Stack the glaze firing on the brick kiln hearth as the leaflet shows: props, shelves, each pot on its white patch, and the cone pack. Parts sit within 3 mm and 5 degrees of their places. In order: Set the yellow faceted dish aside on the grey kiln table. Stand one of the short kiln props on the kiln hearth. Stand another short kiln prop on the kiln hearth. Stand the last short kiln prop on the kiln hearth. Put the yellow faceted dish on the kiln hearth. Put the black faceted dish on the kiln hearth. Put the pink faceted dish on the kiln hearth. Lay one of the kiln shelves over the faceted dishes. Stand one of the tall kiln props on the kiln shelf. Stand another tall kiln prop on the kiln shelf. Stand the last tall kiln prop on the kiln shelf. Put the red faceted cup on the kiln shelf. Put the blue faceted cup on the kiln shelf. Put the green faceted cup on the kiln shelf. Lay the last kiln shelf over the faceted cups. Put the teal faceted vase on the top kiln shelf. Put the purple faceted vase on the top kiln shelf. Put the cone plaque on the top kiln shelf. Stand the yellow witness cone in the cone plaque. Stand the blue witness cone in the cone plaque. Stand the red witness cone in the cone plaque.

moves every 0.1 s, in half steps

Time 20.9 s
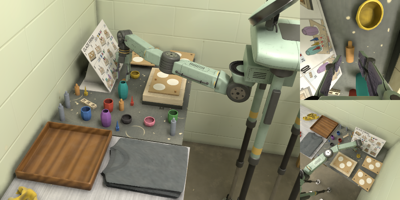C536 R471777689494598483595500469048e533717630

R499538502
R500534500
R500524500
R500514500
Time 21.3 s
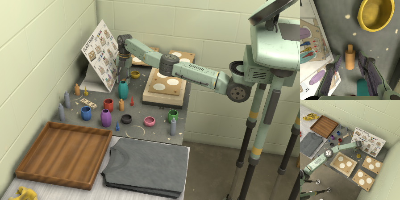C536 R471783689494598483595500469048e532721630

R500508500
hold
hold
hold
R500500500501500498473
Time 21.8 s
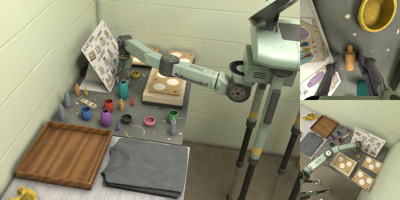C536 R471784689494598483595500469048e532721630

hold
hold
hold
hold
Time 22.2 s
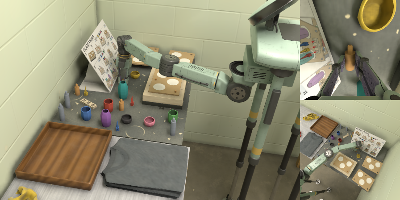C536 R471784689495598483595499469026e532721630

hold
hold
R500500500500500500492
R500494500
R500482500499500502500
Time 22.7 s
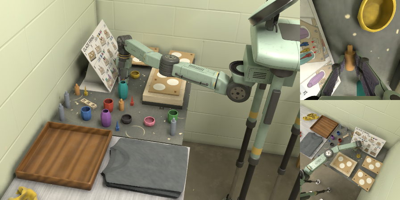C536 R471784689495598483595499469025e532721630

R500460500
R500438500503502499500
R506426496508504496500
R516436487515508495500
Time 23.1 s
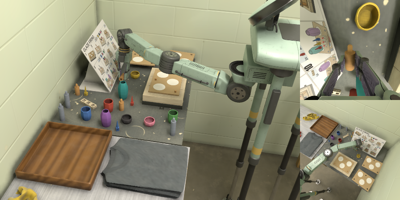C536 R471772689495599486595500468025e532715628

R526446475526516488500
R538452467539524480500
R545454463548530475500
R551456459549532471500
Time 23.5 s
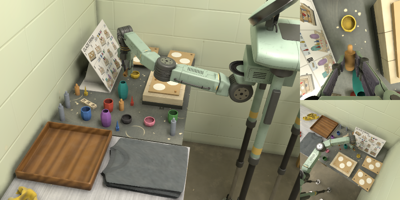C536 R479761683506599511588500453025e524712601

R551460459548534467500
R551462459547534464500
R549466458544532463500
R551468455540534459500
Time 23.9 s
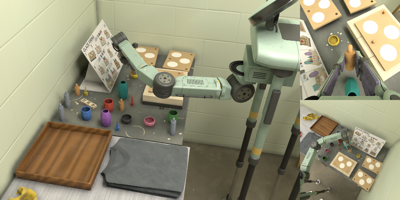C536 R489753674534586538575500433025e523721582

R554474452539534457500
R554480452536534454500
R556484452534534453500
R561488456531534450500e506562500
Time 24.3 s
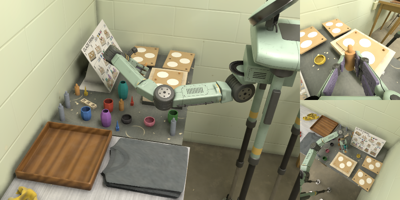C536 R501748664567558546556500417025e524734576

R571490458528534448500e508556495
R581494459525534450500e514566490
R595500456520528458500e524580468
R607508452510518472500e537582439
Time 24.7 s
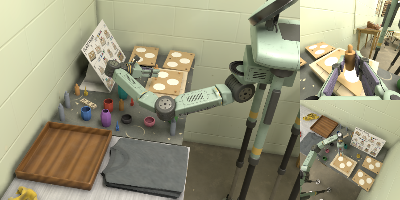C536 R515746656589527537538500408025e528748572

R609512448506508485500e544570422
R599514451502504494500
R578520461
R555524473
